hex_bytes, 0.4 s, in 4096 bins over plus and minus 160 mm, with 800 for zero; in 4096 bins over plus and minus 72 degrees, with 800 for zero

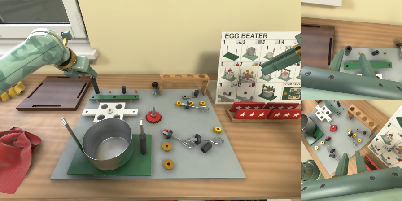R 320 192 347, -54 78 30, 50 1 87, 20. L -255 307 506, 12 77 62, 98 0 -19, 42. Base. Head 0 42. Camera 1281, 0 67 74, 100 0 0

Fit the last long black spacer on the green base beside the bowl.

800800800800800800D237FC7F081780A8037FC9EB800800800800800
